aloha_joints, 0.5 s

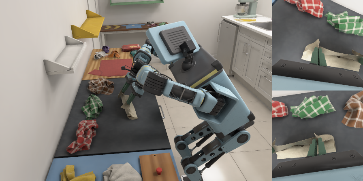R joints 152 47 -108 126 70 -68 73, 544 -165 896, 58 11 -80, 19 -98 1, 7. L joints 153 9 -105 111 -102 84 -68, 513 3 898, 58 11 -81, 19 -98 0, 2. Torso joints 266. Base. Camera 517 1195 1600, -4 -88 -46, -100 7 -4
[2.675, 0.163, -1.831, 1.930, -1.773, 1.465, -1.186, 0.01, 2.645, 0.817, -1.881, 2.194, 1.220, -1.186, 1.280, 0.06, 0.266, 0.000, 0.000, 0.000]

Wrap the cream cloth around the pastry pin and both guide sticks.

[2.637, 0.120, -1.824, 2.040, -1.910, 1.567, -1.023, 0.01, 2.612, 0.876, -1.911, 2.356, 0.987, -1.200, 1.446, 0.06, 0.266, 0.000, 0.000, 0.000]
